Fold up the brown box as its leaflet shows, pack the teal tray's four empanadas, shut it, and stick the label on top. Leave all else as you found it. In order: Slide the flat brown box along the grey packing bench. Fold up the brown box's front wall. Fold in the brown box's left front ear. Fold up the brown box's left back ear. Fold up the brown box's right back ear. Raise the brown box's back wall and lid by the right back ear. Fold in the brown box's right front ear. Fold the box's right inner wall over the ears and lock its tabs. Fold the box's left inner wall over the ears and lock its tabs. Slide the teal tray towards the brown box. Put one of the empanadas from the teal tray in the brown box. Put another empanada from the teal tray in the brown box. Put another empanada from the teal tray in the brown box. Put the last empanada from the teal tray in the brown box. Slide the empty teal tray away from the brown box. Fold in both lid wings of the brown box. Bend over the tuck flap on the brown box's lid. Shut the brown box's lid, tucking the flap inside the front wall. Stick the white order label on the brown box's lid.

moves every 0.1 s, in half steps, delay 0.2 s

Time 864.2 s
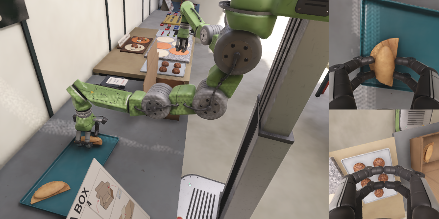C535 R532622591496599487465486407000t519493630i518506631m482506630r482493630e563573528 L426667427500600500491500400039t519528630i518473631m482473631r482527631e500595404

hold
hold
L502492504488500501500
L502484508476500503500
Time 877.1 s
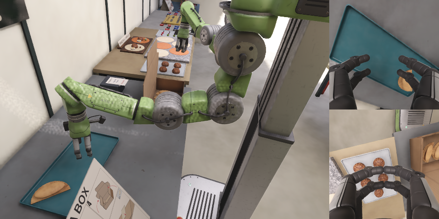C535 R532622591496599487466486407000t519493630i518506631m482506630r482493630e563573528 L430650396501600501532500405062t518539641i518461640m482461640r482539640e506595391

Rm500499499 L436506398500484504500
L449506417500486502500
L462504438498490502500
Rm500498499 L480502465
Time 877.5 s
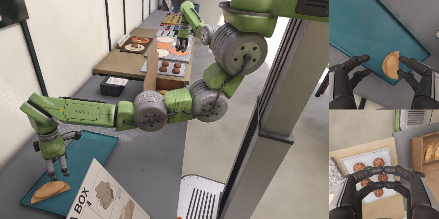C535 R532622591496599487466486407000t519493630i518506631m482506630r482493630e563573528 L415652375501600501543500410062t518539641i518461640m482461640r482539640e492590383

L493500486
hold
hold
hold
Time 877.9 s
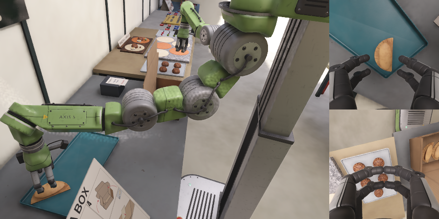C535 R532622591496599487466486407000t519493630i518506631m482506630r482493630e563573528 L410653366501600500547500412062t518539641i518461640m482461640r482539640e486586379

L502498498
L502506498t500498498i500502500m500502500r500498500
L502518496500498500500t500495498i500506499m500507499r500494499
L502530496t500498497i500502497m500502497r500498497
